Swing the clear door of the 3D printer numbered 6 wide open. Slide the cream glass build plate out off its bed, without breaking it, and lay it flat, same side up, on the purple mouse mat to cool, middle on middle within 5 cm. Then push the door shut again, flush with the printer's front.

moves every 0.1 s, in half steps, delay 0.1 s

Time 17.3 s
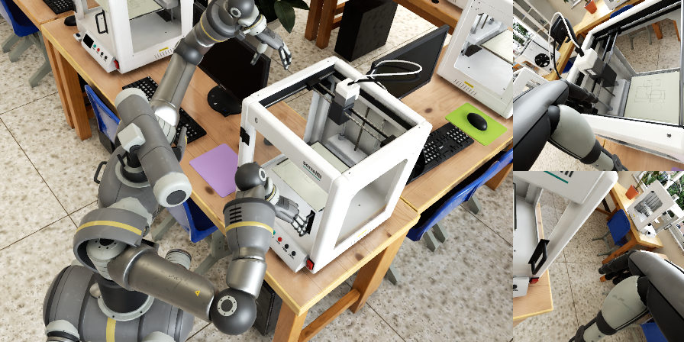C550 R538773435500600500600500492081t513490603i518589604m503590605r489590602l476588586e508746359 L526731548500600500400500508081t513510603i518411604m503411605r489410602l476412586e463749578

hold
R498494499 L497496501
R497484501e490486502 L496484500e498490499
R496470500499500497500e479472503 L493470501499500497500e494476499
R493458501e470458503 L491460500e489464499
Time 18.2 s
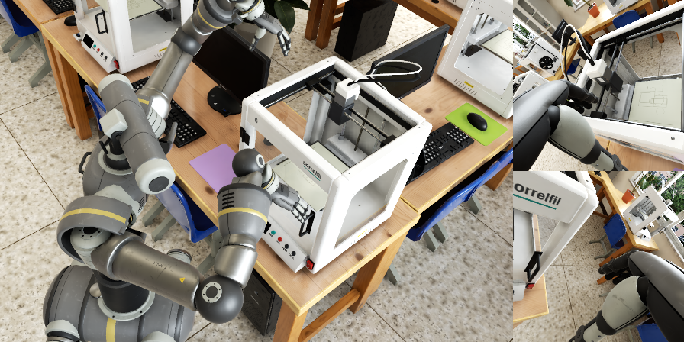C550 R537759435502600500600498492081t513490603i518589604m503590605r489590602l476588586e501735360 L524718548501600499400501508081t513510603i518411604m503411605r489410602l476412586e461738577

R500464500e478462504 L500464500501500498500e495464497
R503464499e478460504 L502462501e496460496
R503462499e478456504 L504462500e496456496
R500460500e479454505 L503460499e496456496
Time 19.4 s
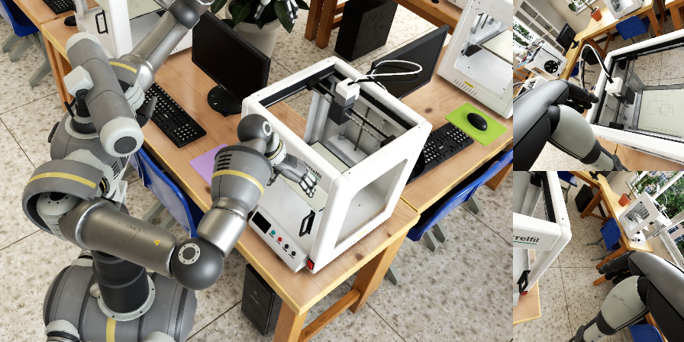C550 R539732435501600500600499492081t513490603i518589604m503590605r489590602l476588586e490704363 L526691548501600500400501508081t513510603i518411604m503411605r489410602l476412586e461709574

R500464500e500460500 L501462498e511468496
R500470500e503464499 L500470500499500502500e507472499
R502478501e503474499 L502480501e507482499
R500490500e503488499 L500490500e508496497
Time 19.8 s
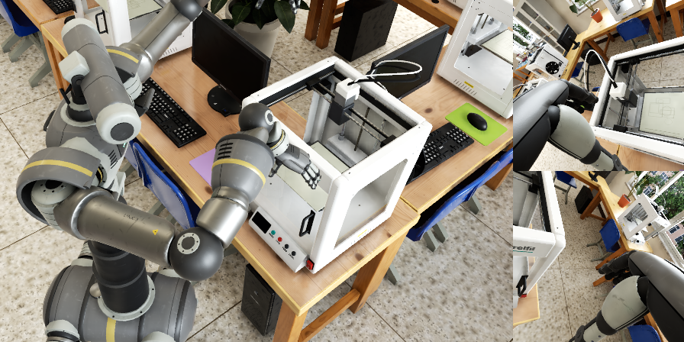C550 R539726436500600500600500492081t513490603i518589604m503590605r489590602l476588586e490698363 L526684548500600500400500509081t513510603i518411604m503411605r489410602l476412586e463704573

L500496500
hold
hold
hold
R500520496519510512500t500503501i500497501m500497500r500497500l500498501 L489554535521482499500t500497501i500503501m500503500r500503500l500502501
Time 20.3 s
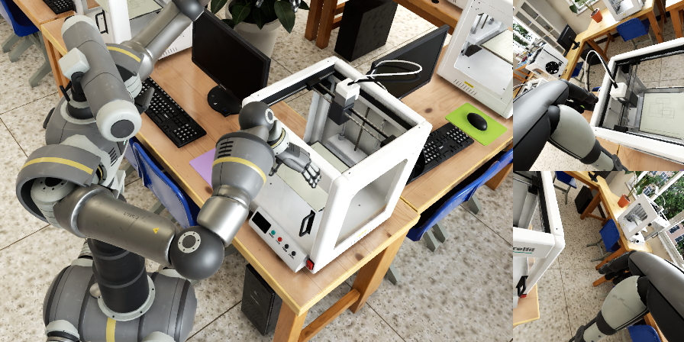C550 R538725435500600500600500492081t513490603i518589604m503590605r489590602l476588586e490697362 L526684548500600500400500508081t513510603i518411604m503411605r489410602l476412586e464703573

R499542493540522523500t500506501i500494501m500493500r500493500l500495503 L478606570541468498500t500494501i500506501m500507500r500507500l500505503
R499552493546530528500t500509501i500491501m500491500r500491500l500493504 L471624579553470502500t500491501i500509501m500510500r500509500l500507504
R498550495546530530500t500510500i500490500m500490500r500490500l500493503 L473616571557478506500t500490500i500510500m500510500r500510500l500507503
R503550495546530530500t500511500i500490500m500489500r500490500l501492503 L477612564559488512500t500489500i500510500m500510500r500511500l500508503
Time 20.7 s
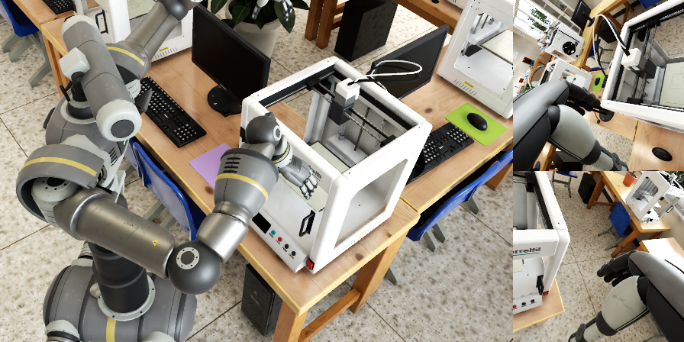C550 R538732435489597523597516481075t513496605i518582606m503583605r490583602l476583588e489705358 L523701560498597524400500492074t513504605i518418606m503417605r490417602l476417588e450709579

R503552495543532531500t500511500i500490500m500489500r500489500l501492502 L477608560561496517500t500489500i500510500m500511500r500511500l500508502
R500552496539534533500t500511500i500489500m500489500r500489500l500491501 L473602554559504521500t500489500i500511500m500511500r500511500l500509501
R499550497539534533500t500503500i500493500r500493500 L471596548557508524500t500489500i500511500m500511500r500511500l500510501
R501550498538534535500t501513499i500495500m500497500r500495500l500494500 L469594545556512526500t500489500i500510500m500511500r500510500l500510500
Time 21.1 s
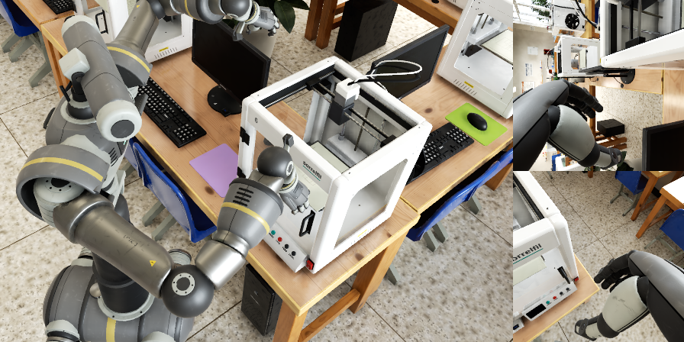C550 R538742435477580556583545469048t513509605i518569606m503570605r490570602l477572592e486716353 L517723574487577563401494486048t513491605i518431606m503431605r490430602l477428591e435710582

R501550498537534537500t500499500i500499500m500499500r500499500l500498500 L469592540554516530500t501489498i500505499m500503499r500505500
R500550500535536538500t500502500i500497500m500496500r500497500l500496500 L467590535551520532500t500502500i500501500m500501500r500501500l500501500
R499550502532536539500t500505499i500496499m500498499 L464588531548522533500t500502500i500502500m500502500r500502500l500501500
R501550503529536539500t501523495i500488498m500494499 L461586528545526534500t499500500i500501500m500500501l500502500e482496500
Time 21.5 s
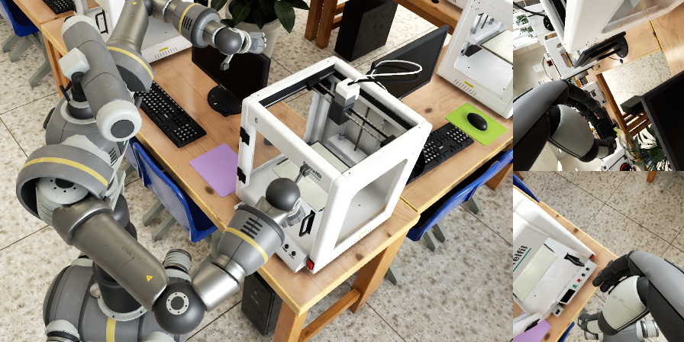C550 R538752436477555581559574467039t513513605i518565606m503565605r490565602l477567591e482727349 L510742584483542589403477492029t513480604i518440605m503438605r490439602l477437592e428709583

R501550503529536539500t500501500i500499500m500499500 L458584526545528536500t501479495i500510498m500505499
R501548503528536541500i500503501 L456582520542528537500t500499500i500501500m500501500
R501548503528536541500t499489502 L453582517541528539500t500499500i500501500m500502499
R500548504528534543500 L453580514539530538500t499508502i500496501m500499500
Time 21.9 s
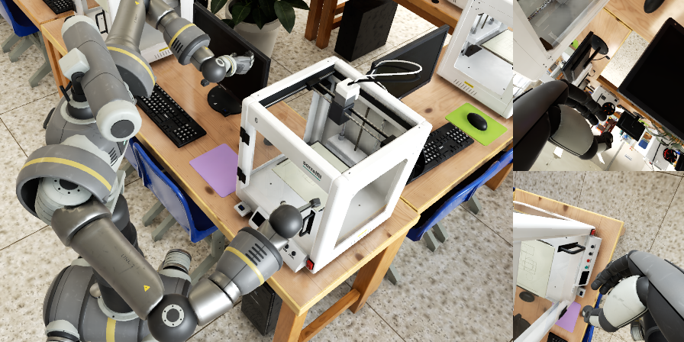C550 R538762437488530595525593474028t513521604i518560605m503562605r490564602l477565591e479736348 L501759589495508600411454499016t513472602i518445604m503442605r490441602l477438592e425707583

R499546506525534544500 L449580512537534539500t500504501
R501544507525534544500 L445578508536534540500
R501544507524534546500 L442576504534534539500
R503546508524534546500 L440576499532536539500
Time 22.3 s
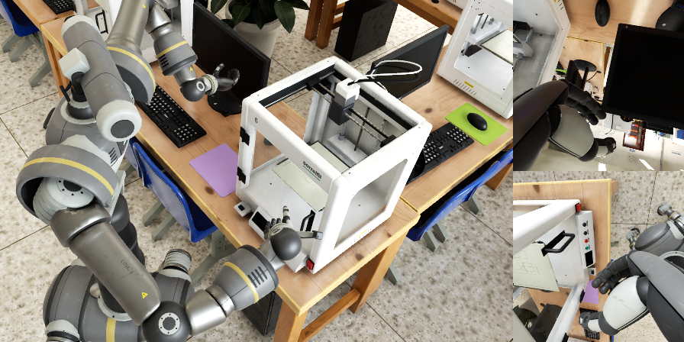C550 R539771439507510599489599491034t513516604i518563606m503563605r490564602l477565591e475745349 L491775592521482596429430502026t513479604i518442605m503441605r490441602l477439592e427708583

R503544508521534547500 L437576497529538539500
R502544510521534547500 L430576492529540539500
R502542510521532547500 L428576486528542539500
R503542513520532548500 L425576480525544539500
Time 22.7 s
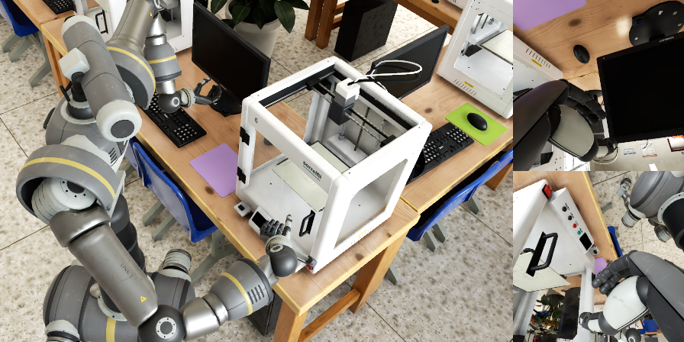C550 R540780440530500595457589514034t513516604i518563606m503563605r490564602l477565591e472753351 L479791590553472580452412501026t513480604i518441605m503441605r490441602l477439592e430712583

R504540511520532548500e492524512 L420576476523544539500
R504540511520532548500 L414578470520546537500
R505540512519530550500 L411578464516548535500
R504540513519530550500 L404580456511550535500
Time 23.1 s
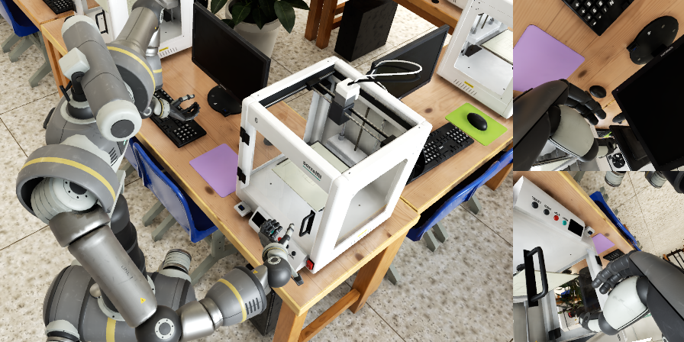C550 R542790442554502584433561542034t513516604i518563606m503563605r490564602l477565591e469760354 L460810583585481549481402496026t513480604i518441605m503441605r490441602l477439592e432724582

R506538514519530550500 L397580446510552534500
R507538513519530550500 L388584434504554531500
R509536513519530550500 L381586424499554529500
R509536513519530550500 L379586416492554525500
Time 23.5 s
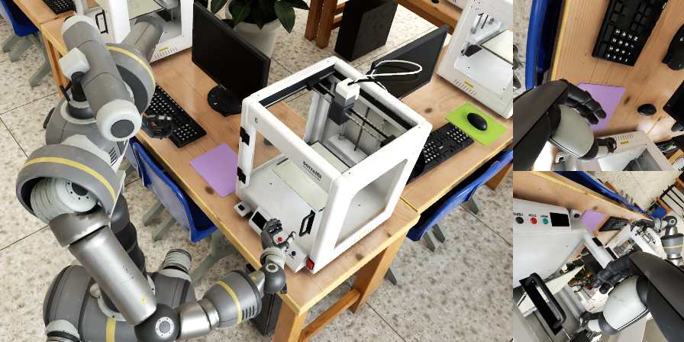C550 R544799445569514571428527564034t513516604i518563606m503563605r490564602l477565591e468765358 L438828570599502511503400494026t513480604i518441605m503441605r490441602l477439592e430741579

R509534513520528546500 L383578416487548521500e464586464
R505522507512518529500 L425548444491528513500e471552477
L472518479
hold
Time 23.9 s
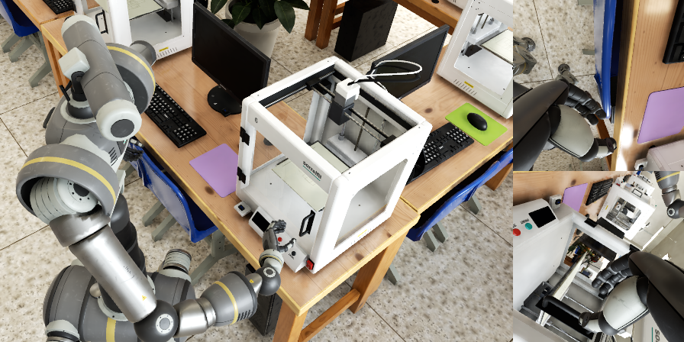C550 R545805447574526562436500577034t513516604i518563606m503563605r490564602l477565591e467769361 L418842555598514483513401498026t513480604i518441605m503441605r490441602l477439592e425753573

L504500502500500500500
hold
hold
R500500500
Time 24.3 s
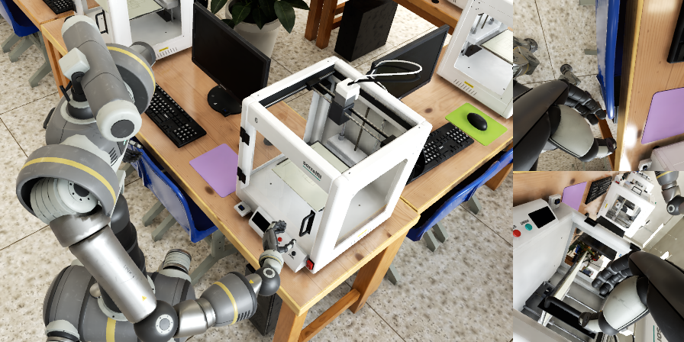C550 R545805447574526562436500577034t513516604i518563606m503563605r490564602l477565591e467769361 L418842555598514483513401498026t513480604i518441605m503441605r490441602l477439592e425753574

hold
L502500501
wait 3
R515508514t500504500i500495500m500497500r500496500l500495500
R533518528500498500500t500506500i500494500m500495500r500495500l500494500
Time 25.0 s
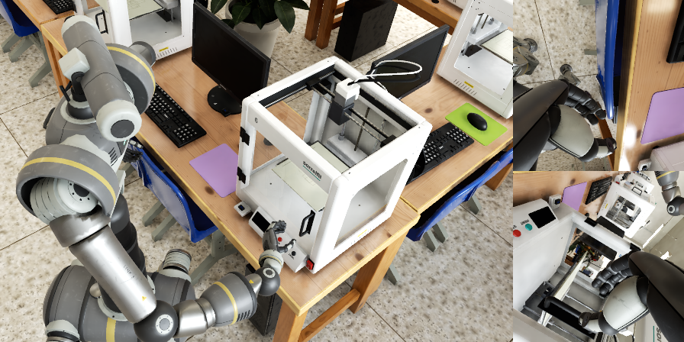C550 R546805447574526562436500577034t513516604i518562606m503563605r490563602l477565591e467769361 L419842555598514483513401498026t513480604i518441605m503441605r490441602l477439592e425752574

R541522534i500494500r500495500l500494500
R540522531t500504500i500493500m500495500r500495500l500495500
R533516523t500504500i500494500m500495500r500495500l500495500
R524510519t500504500i500493499m500495500r500495500l500495500
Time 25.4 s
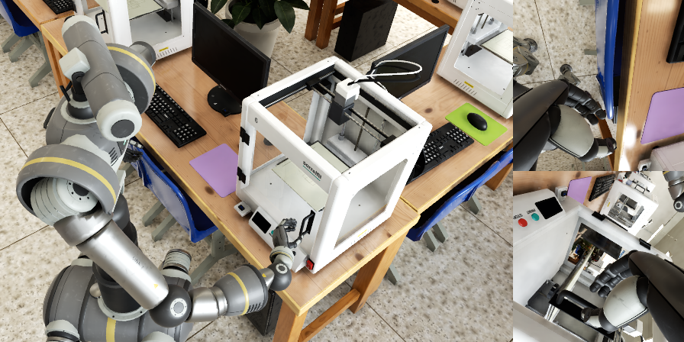C550 R554809454573526563435500576021t513522604i518554606m503557605r490557602l476557591e473770372 L419842555598514483513401498026t513480604i518441605m503441605r490441602l477439592e425752574

R519508516t500504500i500493499m500495500r500495500l500495500
R517506515t500504500i500494500m500495500r500495500l500495500
R512504508t500504500m500495500r500495500l501495500
Rt500504500i500502500m500495500r500495500l501495500
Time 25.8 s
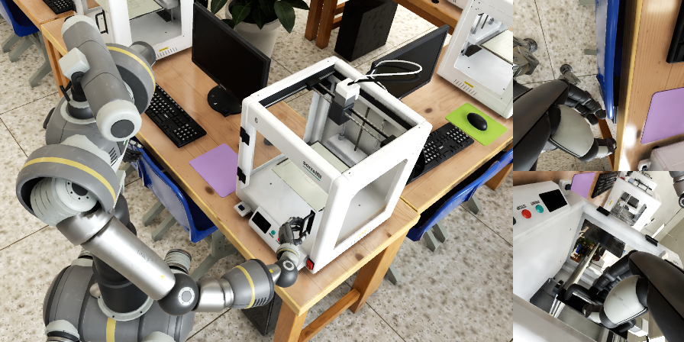C550 R558811457573526563435500576009t513527604i518547606m503550605r490551602l476551591e476770379 L419842555598514483513401498026t513480604i518441605m503441605r490441602l477439592e425752574

Rt500505500m500495500r500494500l500495500
Rt500505500i500503500m500495500r500494500l500496500
Rt500505500m500495500l500497500
Rt500505500l500501500
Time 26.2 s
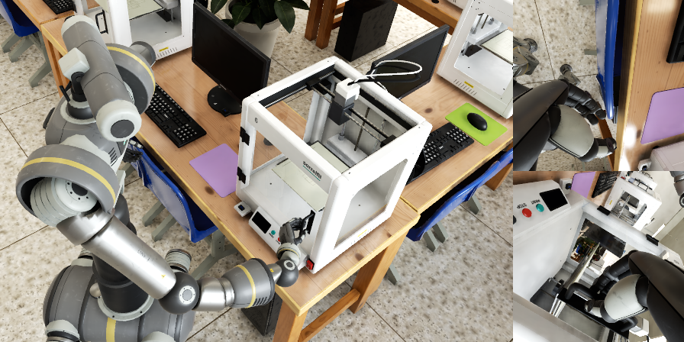C550 R558811457574526563435500576002t513532605i518549605m503544605r490544603l476546592e477770380 L419842555598514483513401498026t513480604i518441605m503441605r490441602l477439592e425752574

Rt501509497i500495498m500498499r500498500l501499500
R498500499t503525487i499486494m500495496
R493500496t506537474i499479489m501491494l501497499
R484500492t507538471i499479489m501491494l501496499
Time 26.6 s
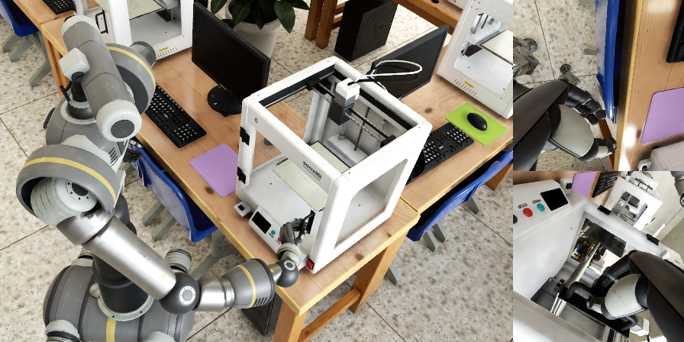C550 R558811457574526562435501576000t513537604i517546604m503540604r490541603l477546592e477770380 L419842555598514483514401498026t513480604i518441605m503441605r490441602l477439592e425752574

R474500489i499479488m501491495r500499500
R467500486t506534474m501493496
R466498483
R465500485t505526480i498480490m500496498l500499500
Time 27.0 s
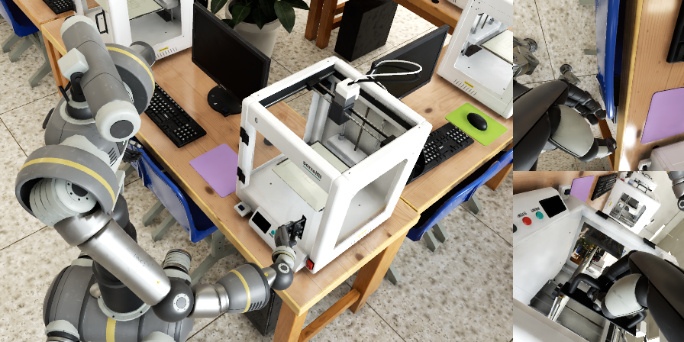C550 R553811453574526562435501576000t514545600i519545604m504534600r490539602l478543591e473771374 L418842555598514483513401498026t513480604i518441605m503441605r490441602l477439592e425752574

R453500478t504521487i498484493m500500501
R440500472
R434498471t505521486
R434500476t505524482i499481490l500499499
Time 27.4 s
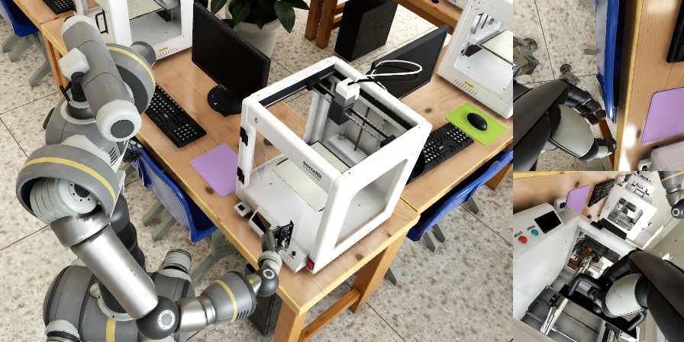C550 R541811448574526562435501576000t513545600i518547605m504534600r490539602l477543592e464772363 L419842555598514483513401498026t513480604i518441605m503441605r490441602l477439592e425752574

R435500478t506527479i498478488m500499500l500498499
R432500479t506528477i499477487m500498499
R431498481t506529476i498477487l500499500
R437498482t507528477r500499500
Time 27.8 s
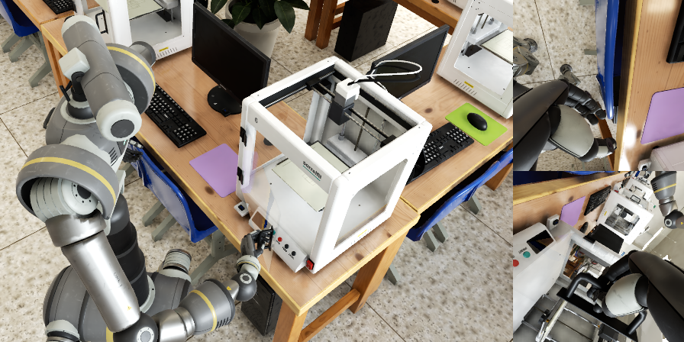C550 R527811444574526562435501576000t512546600i518545604m504533599r490540602l477543591e454771353 L419842555598514483513401498026t513480604i518441605m503441605r490441602l477439592e425752574

R462500487
hold
Rt507527478i498480489m500498500l501497499
hold
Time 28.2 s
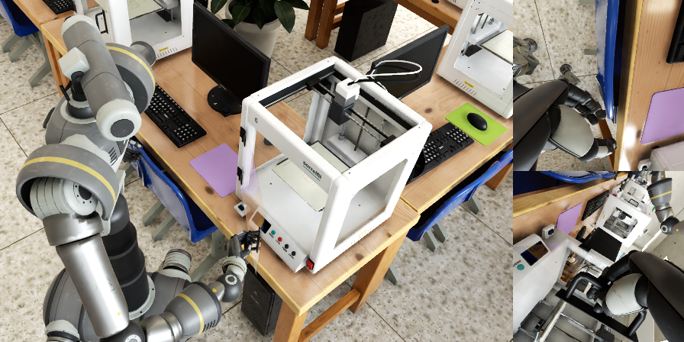C550 R521811444574527562435501576000t512547599i518544604m504533599r490539602l477544592e451771350 L419842555598514483513401498026t513480604i518441605m503441605r490441602l477439592e425752574

Rt505522484i498484492l501498499
R502500492t502508496i499494498m500499500l500499500
R499500493t500499500i501500500m500501500l500501500
R497500492r500501500
R496500494t500500499i500499499m500502500r500502500l500501500
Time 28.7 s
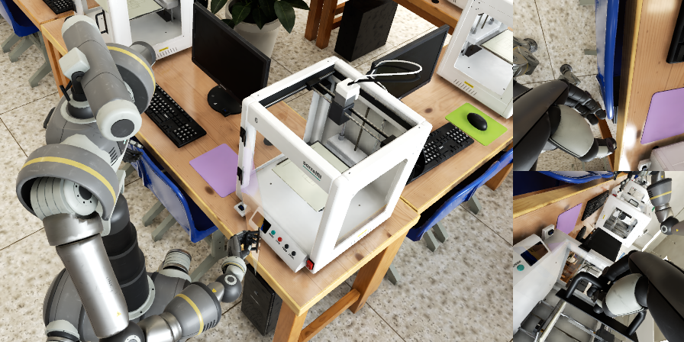C550 R521811443574527562435501576000t512545600i519547605m504533599r490539602l477546592e450771350 L419842555598514483513401498026t513480604i518441605m503441605r490441602l477439592e425752574

R496500494t499500499i499499499m500502500
R496500494t499498500i499501499m500504501r500504500l500502500
R496500496t499490502i500505499m500510502r500508500l501504499
R497500496t500483504i499509500m499516505r500511500l500509499
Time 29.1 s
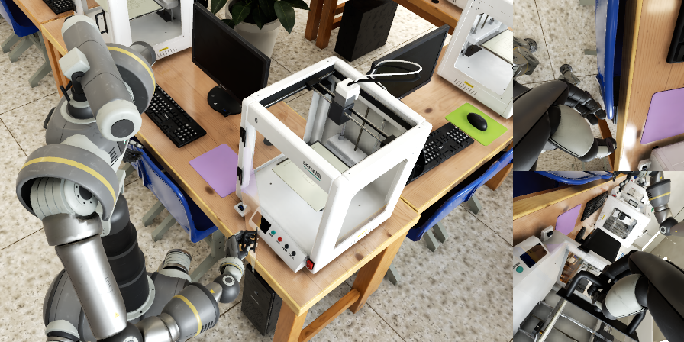C550 R519811443574527562435501576000t513544599i519549605m504535598r490542602l477549592e449771349 L419842555598514483513401498026t513480604i518441605m503441605r490441602l477439592e425752574

R497500496t500479505i499509501m499520507r500514500l500512499
R496500498t499483503l500511499
R494500499t499491502i499502501m500509502l500504500
R492500498t499496501i499499500l500499500
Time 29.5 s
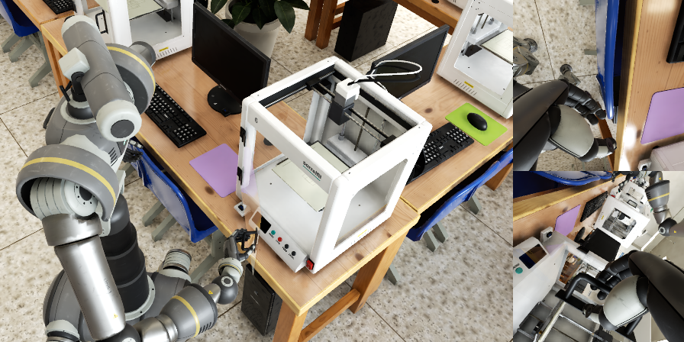C550 R518811443574526562435500576019t513524604i518558605m503554605r490557602l477562591e448771348 L419842555598514483513401498026t513480604i518441605m503441605r490441602l477439592e425752574

R482496487t500498501r500501500
R471490472t500499500
R468492457500498500500
R473496446500494500500
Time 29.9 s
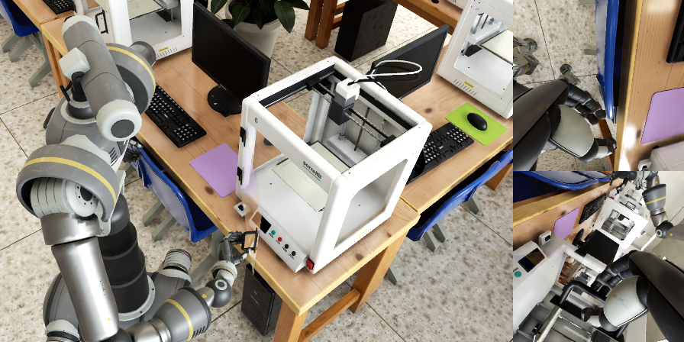C550 R514810439573526563435500576024t512522605i517557605m504558605r490558602l477560591e445769345 L419842555598514483513401498026t513480604i518441605m503441605r490441602l477439592e425752574

R487504433503490499500
R504508421503486499500
R529506416504482497500
R558498422504478497500
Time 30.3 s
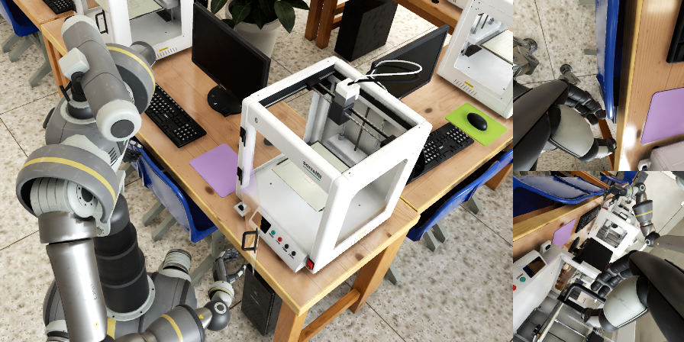C550 R512810424568525569429500570024t512521604i517557605m504558605r490558602l477560591e440766340 L419842555598514483513401498026t513480604i518441605m503441605r490441602l477439592e425752574

R579494446504476497500
R592494473504476497500
R598496500504476497500
R599496521503478499500
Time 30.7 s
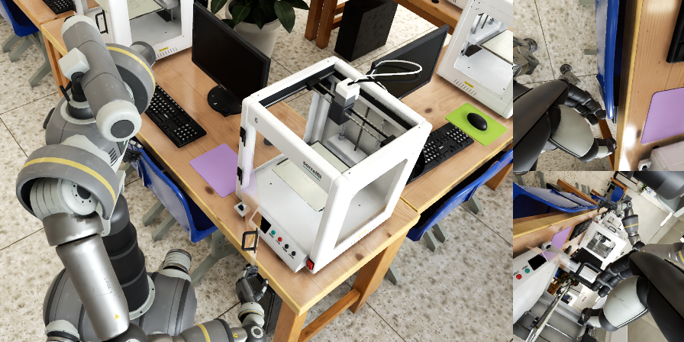C550 R531809414554520582417500555024t512521604i517557605m504558605r490558602l477560591e459766351 L419842555598514483513401498026t513480604i518441605m503441605r490441602l477439592e425752574

R584496533503482499500
R566498538501486498500
R551498546501488498500
R532496570503486499500
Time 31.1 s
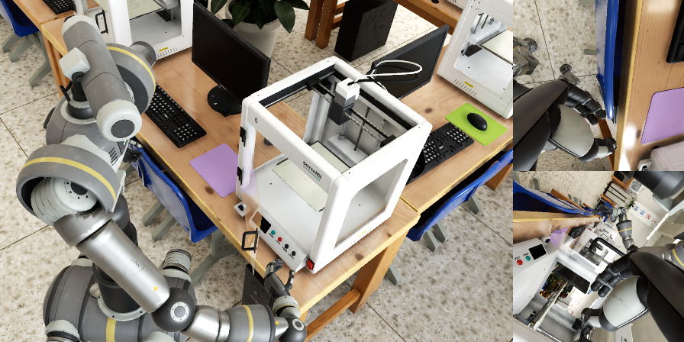C550 R545808422545518588411500546024t512521604i517557605m504558605r490558602l477560591e476764367 L419842555598514483513401498026t513480604i518441605m503441605r490441602l477439592e425752574

R509498592501484498500
R492498597499484497500
R476496584501486494500
R455498558501490489500
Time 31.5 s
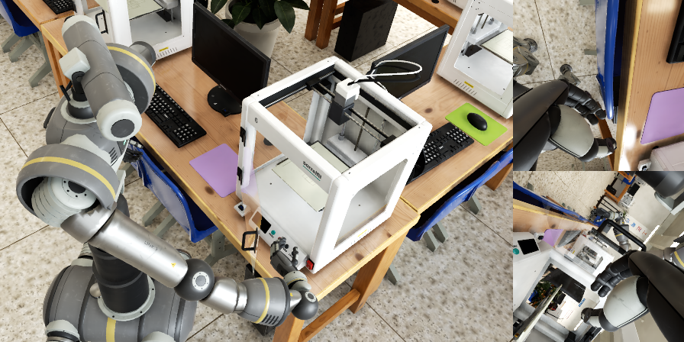C550 R546807440534517592406501535024t512521604i517557605m504558605r490558602l477560591e485762384 L419842555598514483513401498026t513480604i518441605m503441605r490441602l477439592e425752574

R437498536500492487500
R423496519498490481500
R413498512497488474500
R406500509498486468500
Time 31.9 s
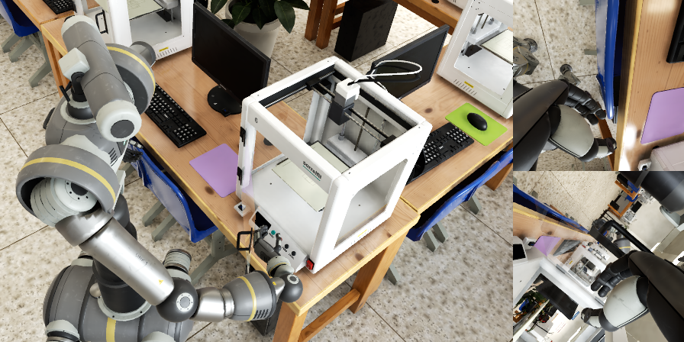C550 R532806448529514595405513528024t512521604i517557605m504558605r490558602l477560591e477767374 L419842555598514483513401498026t513480604i518441605m503441605r490441602l477439592e425752574

R403500509497484465500e450504435
R406500513497484465500e456498444
R408498518497484465500
R408500527497484465500
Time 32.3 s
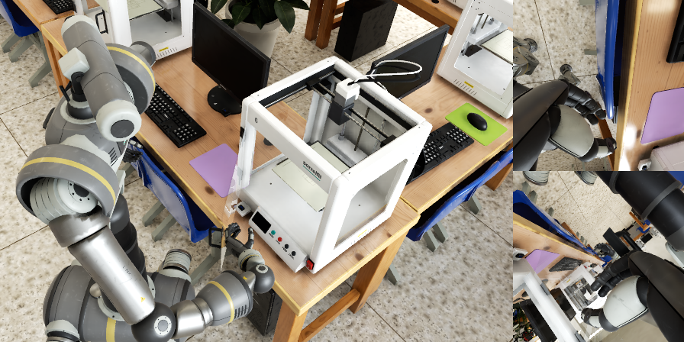C550 R512807450522509597409537517024t512521604i517557605m504558605r490558602l477560591e466769360 L419842555598514483513401498026t513480604i518441605m503441605r490441602l477439592e425752574

R410500533497484465500
R415500540497484465500
R419500544497484465500
R426500548497484465500
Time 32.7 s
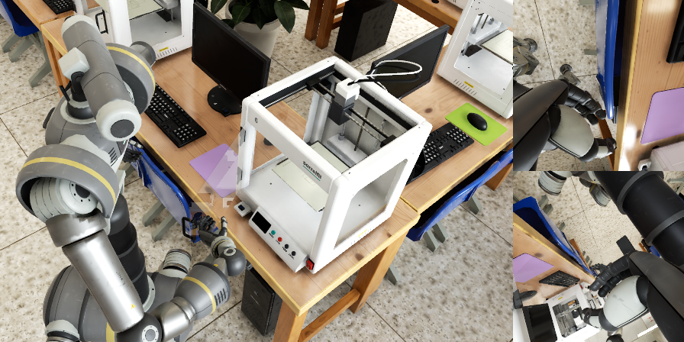C550 R493806458513507599420560506024t512521604i517557605m504558605r490558602l477560591e459769354 L419842555598514483513401498026t513480604i518441605m503441605r490441602l477439592e425752574

R431500553497484465500
R436500560497484465500
R442500562496484464500
R447500565496484464500
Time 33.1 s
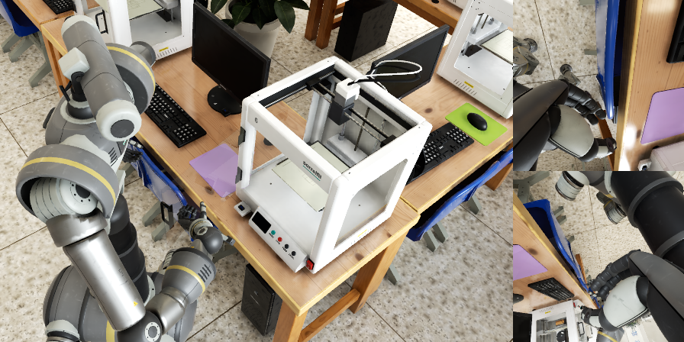C550 R478806470503507600438579497024t512521604i517557605m504558605r490558602l477560591e459771356 L419842555598514483513401498026t513480604i518441605m503441605r490441602l477439592e425752574

R452500568497484465500
R459500573497486465500
R464498576496486464500
R471500575496484464500
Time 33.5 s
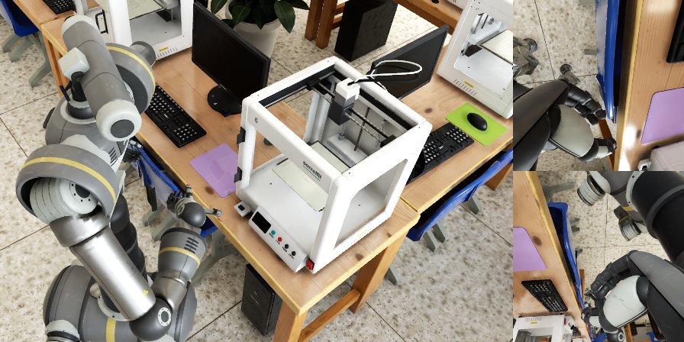C550 R468806485494509599462592489024t512521604i517557605m504558605r490558602l477560591e463775366 L419842555598514483513401498026t513480604i518441605m503441605r490441602l477439592e425752574

R476500573496484464500
R485500566497486465500
R491500558497488470500
R495500549497490474500
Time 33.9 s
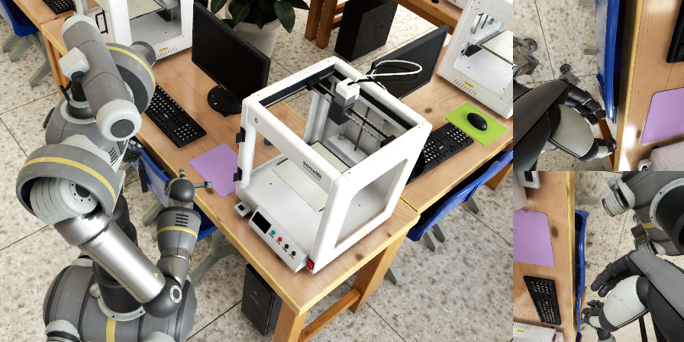C550 R463806499486514598488598484024t512521604i517557605m504558605r490558602l477560591e466779381 L419842555598514483513401498026t513480604i518441605m503441605r490441602l477439592e425752574

R499500542498490477500
R509500518499492484500
R522500487
R524500474
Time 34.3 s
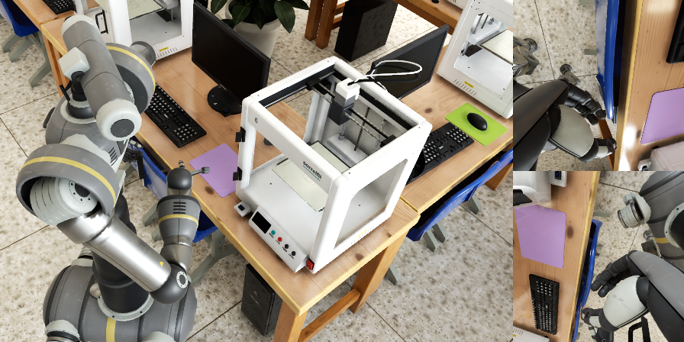C550 R464807505481518597503598483024t512521604i517557605m504558605r490558602l477560591e470779389 L419842555598514483513401498026t513480604i518441605m503441605r490441602l477439592e425752574

hold
hold
hold
R505502498500502500500
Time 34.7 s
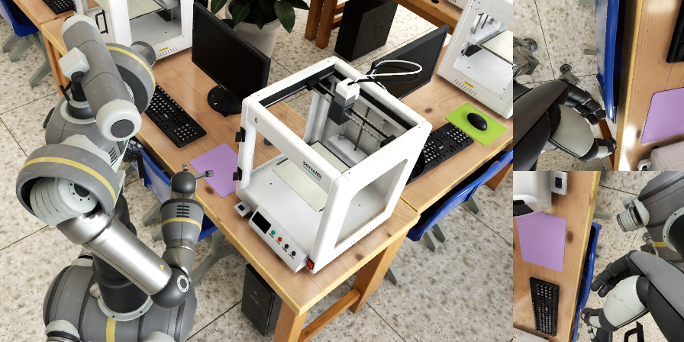C550 R466806503481518597503598483024t512521604i517557605m504558605r490558602l477560591e470778387 L419842555598514483513401498026t513480604i518441605m503441605r490441602l477439592e425752574

R541510485503512499500
R579518473505522498500
R598524466505528498500e497492467
R599524467505528498500
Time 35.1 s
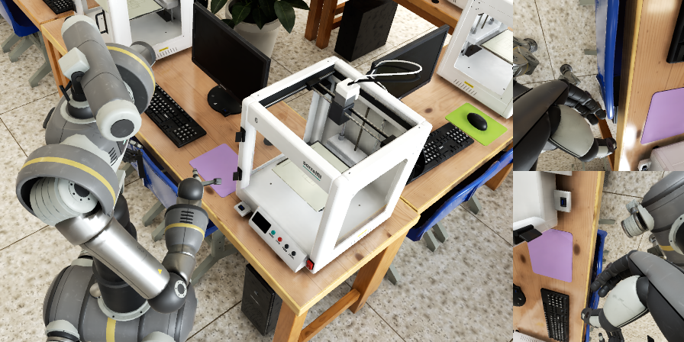C550 R477809499492515598502599485024t512521604i517557605m504557605r490558602l477560591e469778384 L419842555598514483513401498026t513480604i518441605m503441605r490441602l477439592e425752574

R601524468505528498500
R599524467505528498500
R599524469507530499500
R599522472507532499500
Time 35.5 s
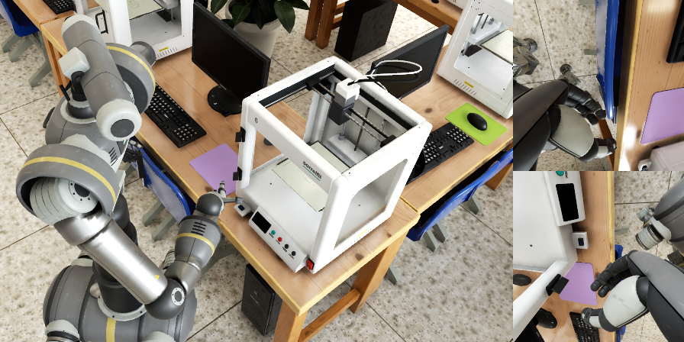C550 R502814492515510598500599489024t512521604i517557605m504558605r490558602l477560591e468777379 L419842555598514483513401498026t513480604i518441605m503441605r490441602l477439592e425752573

R600520474506532496500
R598520478506532496500
R597518486507532499500e504508527
R594516496507532499500e510506538
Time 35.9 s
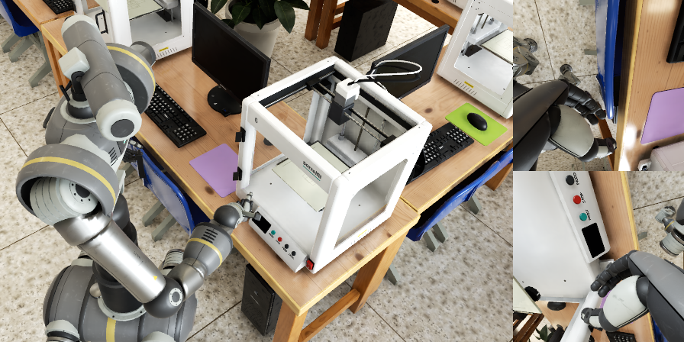C550 R521818487535506593500600494024t512521604i517557605m504558605r490558602l477560591e467778381 L419842555598514483513401498026t513480604i518441605m503441605r490441602l477439592e425752573

R589512511505528498500e512504556
R581508525505524498500
R576506541504520500500
R566504547503516499500
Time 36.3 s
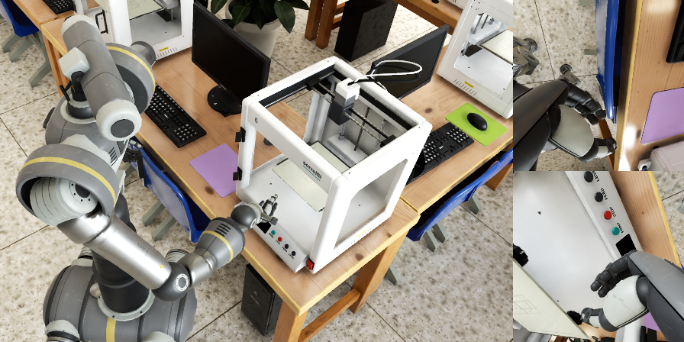C550 R540820490553501585500600499024t512521604i517557605m504558605r490558602l477560591e470779392 L419842555598514483513401498026t513480604i518441605m503441605r490441602l477439592e425752574

R542502532501510498500
R514502512
R501498498500502500500
hold
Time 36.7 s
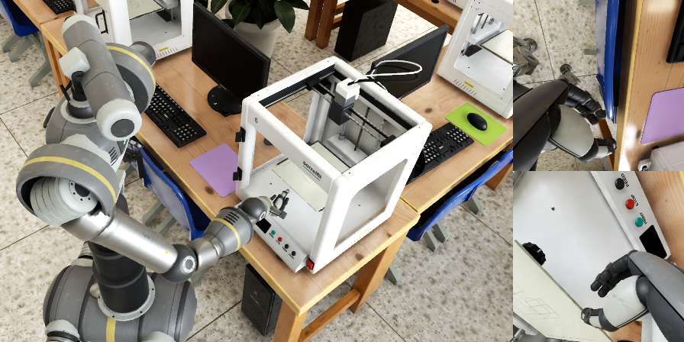C550 R548821496557500582500600499024t512521604i517557605m504558605r490558602l477560591e473777403 L419842555598514483513401498026t513480604i518441605m503441605r490441602l477439592e425752573

R500502500
hold
hold
R511500510t500502500i500498500m500499500r500498500l500499500
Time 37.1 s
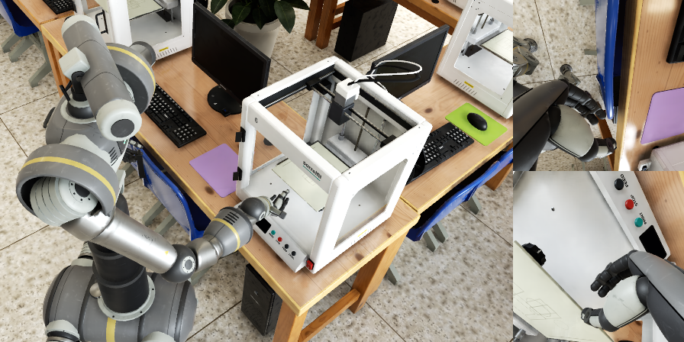C550 R548821496558500582500600499024t512521604i517557605m504558605r490558602l477560591e473778403 L419842555598514483513401498026t513480604i518441605m503441605r490441602l477439592e425752574

R523500521t500505500i500495500m500495500r500495500l500495500
R529500526r500495500e530470533
R527500522t500504500i500495500m500495500r500495500l500496500e534466531
R522500518t500504500i500495500m500495500r500495500l500496500e529468528
